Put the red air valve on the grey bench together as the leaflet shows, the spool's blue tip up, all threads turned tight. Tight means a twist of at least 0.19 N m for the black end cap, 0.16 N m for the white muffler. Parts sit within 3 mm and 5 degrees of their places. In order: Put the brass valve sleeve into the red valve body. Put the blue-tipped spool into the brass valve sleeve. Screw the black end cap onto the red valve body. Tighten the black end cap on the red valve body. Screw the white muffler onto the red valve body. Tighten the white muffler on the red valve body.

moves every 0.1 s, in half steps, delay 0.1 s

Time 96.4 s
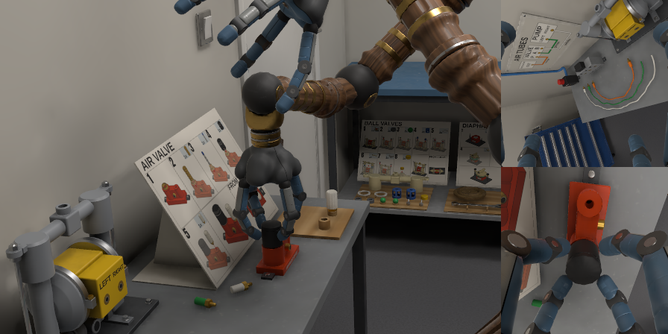C519 R500655598500600500561500420054t500463679i537500678m500537678r463500679e556604684 L489553531425561476503540592195t500610679i610500679m500390679r390500679e589579487

R502498502500402500500
R502498502500402500500
R502498502500400500500e474468515
R502496502498400498500
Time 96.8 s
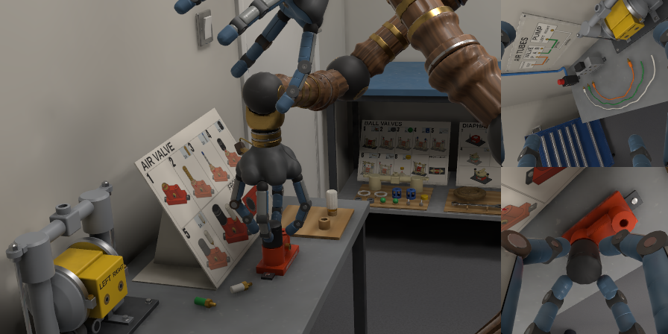C519 R500656598500600501599500485054t500463679i537500678m500537678r463500679e552599687 L489553531425561476503540592195t500610679i610500679m500390679r390500679e589579487

R500496502498400498500e462446521
R502498502500402500500e456434521
R501496506500402500500
R502496502498414498500e477460509
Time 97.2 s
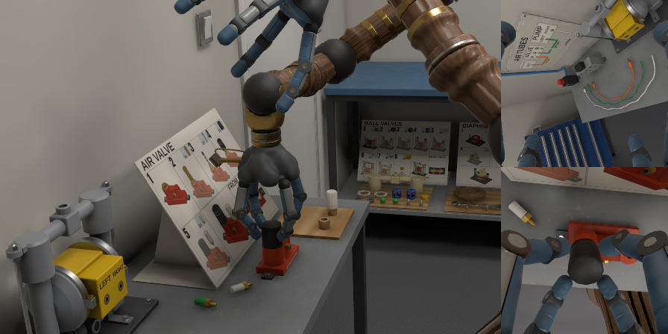C519 R499656598499600501581500559054t500463679i537500678m500537678r463500679e544588692 L489553531425561476503540592195t500610679i610500679m500390679r390500679e589579487

R500496502498452498500
hold
hold
R502498502
